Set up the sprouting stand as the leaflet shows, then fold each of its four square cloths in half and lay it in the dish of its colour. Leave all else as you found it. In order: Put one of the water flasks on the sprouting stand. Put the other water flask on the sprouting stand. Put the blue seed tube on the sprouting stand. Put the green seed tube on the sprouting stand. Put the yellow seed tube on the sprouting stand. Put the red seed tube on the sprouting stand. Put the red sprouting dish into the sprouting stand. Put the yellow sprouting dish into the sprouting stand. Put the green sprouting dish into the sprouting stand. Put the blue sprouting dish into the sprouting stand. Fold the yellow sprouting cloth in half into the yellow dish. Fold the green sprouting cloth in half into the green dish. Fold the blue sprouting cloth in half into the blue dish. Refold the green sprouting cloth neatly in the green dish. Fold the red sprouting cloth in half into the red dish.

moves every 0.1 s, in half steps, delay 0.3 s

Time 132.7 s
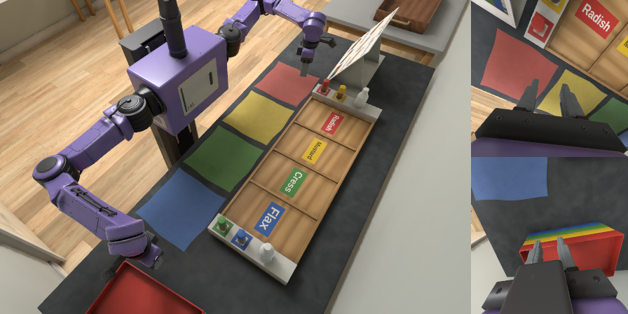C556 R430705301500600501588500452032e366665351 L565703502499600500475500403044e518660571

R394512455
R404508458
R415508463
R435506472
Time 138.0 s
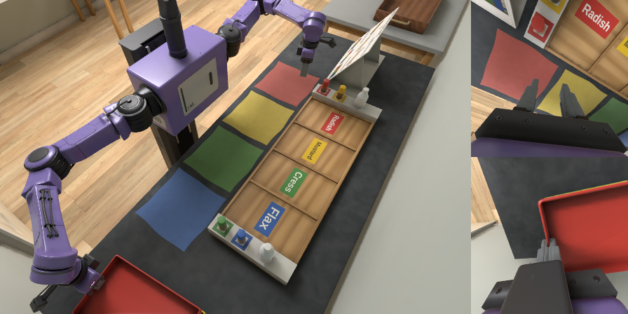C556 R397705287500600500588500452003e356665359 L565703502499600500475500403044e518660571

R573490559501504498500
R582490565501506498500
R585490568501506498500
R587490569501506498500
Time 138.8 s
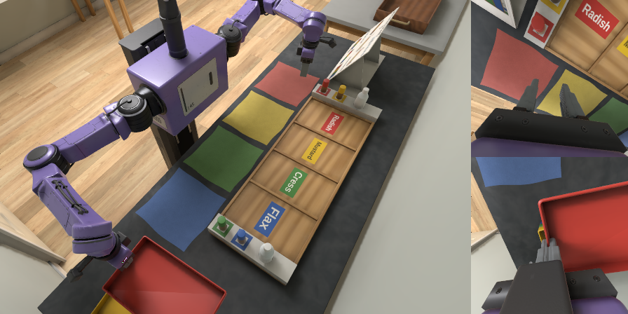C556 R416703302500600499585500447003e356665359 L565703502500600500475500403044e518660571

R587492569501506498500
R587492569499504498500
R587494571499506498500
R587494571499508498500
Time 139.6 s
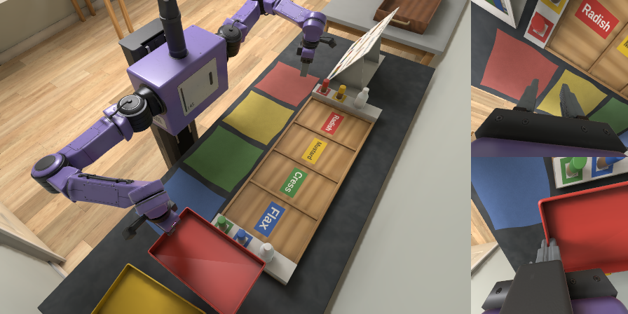C556 R444701324500600499581499442003e366665351 L565703502500600500475500403044e518660571

R587496569501512498500e579508461
R587498571501510498500
R586498573501510498500
R584500574499510498500
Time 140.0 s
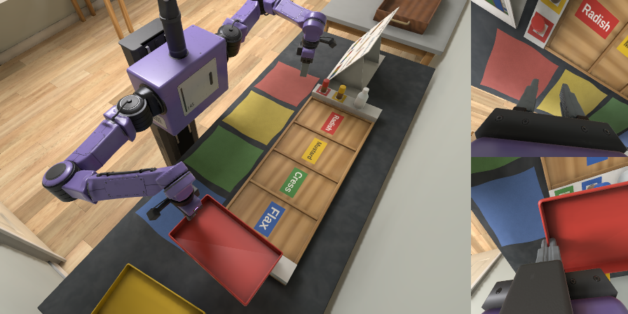C556 R458701336500600499577500436003e377665344 L565703502500600500475500403044e518660571

R581498575499510498500
R581498577499512498500e593500483
R578500579501512498500
R578500579501512498500
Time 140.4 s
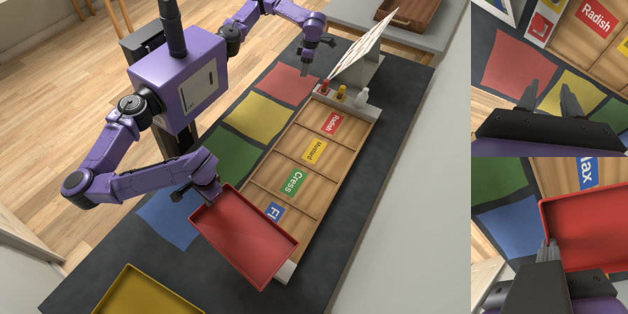C556 R472701347500600500573500431003e391665339 L565703502500600500475500403044e518660571

R575502582501510498500
R573500584499508498500
R570500587499506498500e596494511
R568500588499506498500
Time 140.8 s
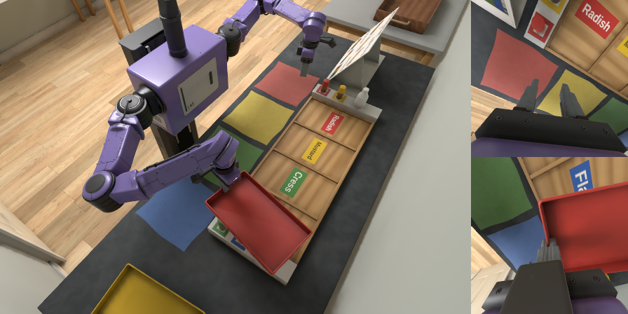C556 R485701360499600500568500426003e407665337 L565703502499600500475500403044e518660571

R565502590499508498500
R563502591499508498500
R562502593499508496500e591488532
R560502593501506496500e591492539
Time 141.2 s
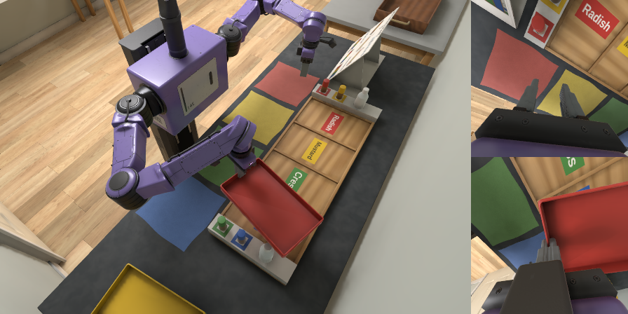C556 R496701373499600499564500423003e423663338 L565703502500600500475500403044e518660571

R560502594501508498500e588494542
R558504592501508498500e587494548
R554502585
R546502574499506498500
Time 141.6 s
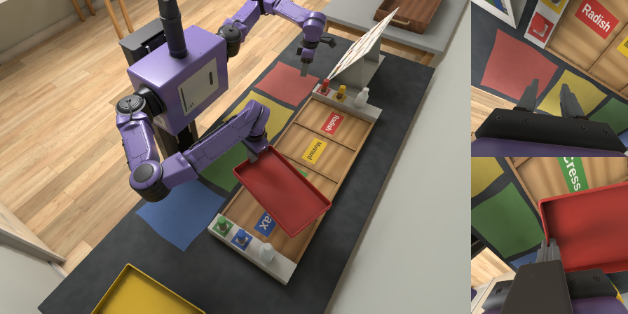C556 R507702388500600499561499420003e438661343 L565703502500600500475500403044e518660571

R535500557
R524500542499504498500
R515500523
hold
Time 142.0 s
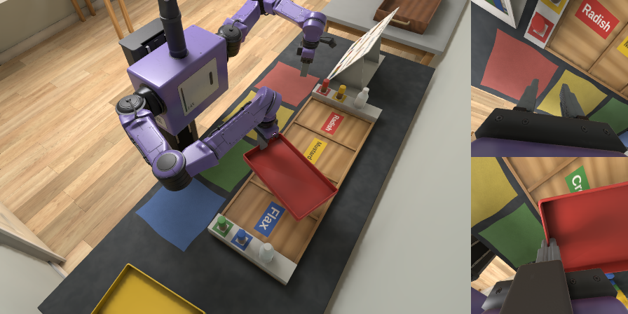C556 R516702402500600500557500418003e451659351 L565703502499600500475500403044e518660571

hold
hold
hold
B500500507
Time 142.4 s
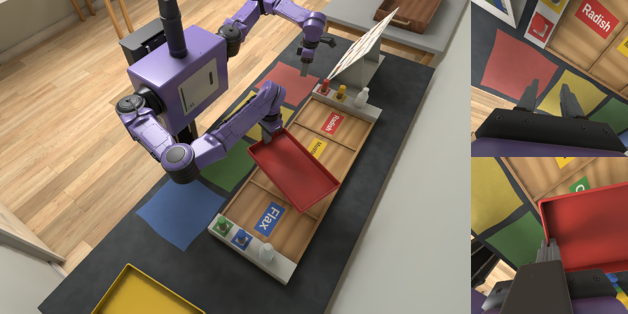C556 R519703408500600499556499417003e455658354 L565703502499600500475500403044e518660571

B500500519
R499498502 L499500502 B500500535
R501498504 B500500548
L498500506 B500500560
B500500569
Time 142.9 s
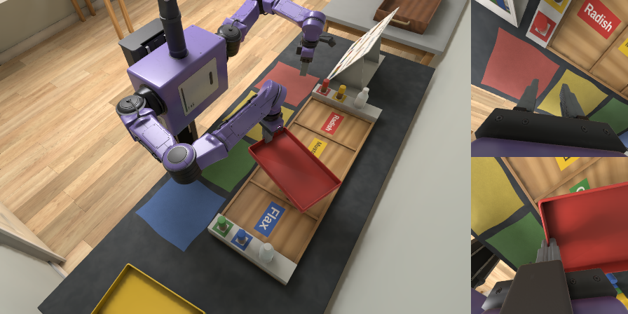C556 R520703409500600500558499418003e457658355 L565703505499600500477500403044e516660572

R499498502 B500500576
B500500580
B500500581
L499500502 B500500578
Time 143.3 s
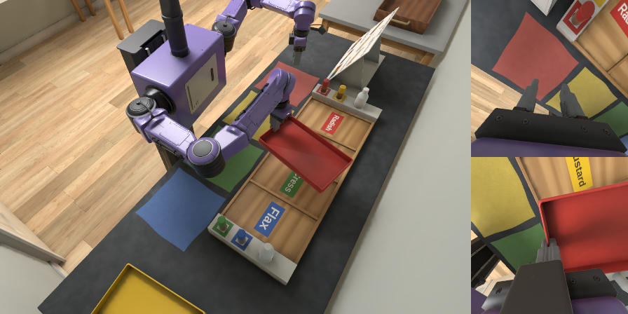C556 R529703424500600500570499428003e475658360 L557703525499600500492500400044e499660584

B500500573
B500500566
B500500556
B500500544
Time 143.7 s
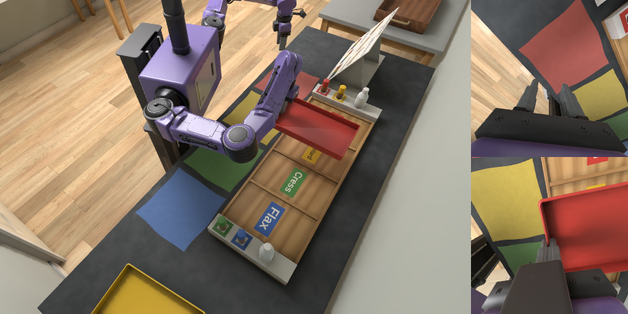C556 R536703447500600500584499446003e498658373 L542703552500600499515499401044e471660596

L501498496 B500500530
R501500496 B500500515
L503498495
R502500494
